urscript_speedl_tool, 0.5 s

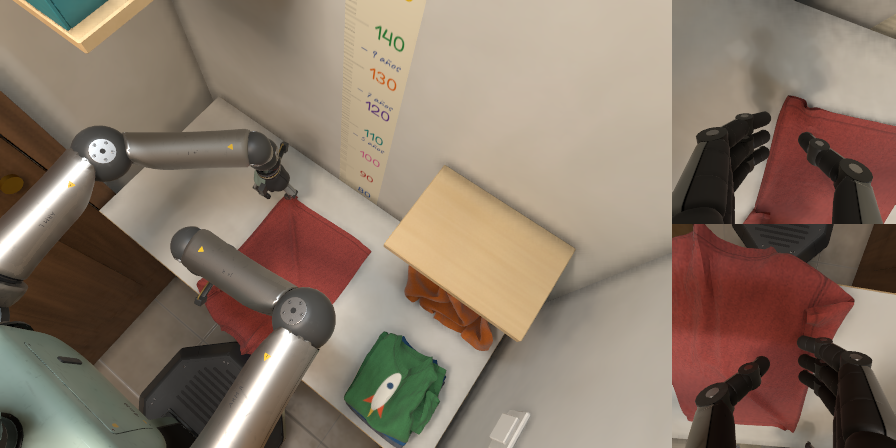R -254 1086 265, 5 100 7, -91 2 42, 32, tips 0 -26 145, 23 24 147, 0 24 146, -23 24 147. L -151 1097 511, 5 100 6, 90 -2 -43, 32, tips 0 26 145, 23 -24 147, 0 -24 147, -23 -24 147. Base. Camera 1176, 1 94 35, 100 -1 0

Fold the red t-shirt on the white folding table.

speedl(in_tool([0.056, 0.069, 0.024, -0.08, 0.16, 0.43]), a=5) # right
rq_move(190) # right
set_thumb([0.000, 0.000, 0.000]) # right
set_index([0.000, 0.000, 0.000]) # right
set_middle([0.000, 0.000, 0.000]) # right
set_ring([0.000, 0.000, 0.000]) # right
speedl(in_tool([-0.006, 0.003, 0.031, 0.07, -0.13, 0.43]), a=5) # left
rq_move(190) # left
set_thumb([0.000, 0.000, 0.000]) # left
set_index([0.000, 0.000, 0.000]) # left
set_middle([0.000, 0.000, 0.000]) # left
set_ring([0.000, 0.000, 0.000]) # left
set_base([0.000, 0.000, 0.000])
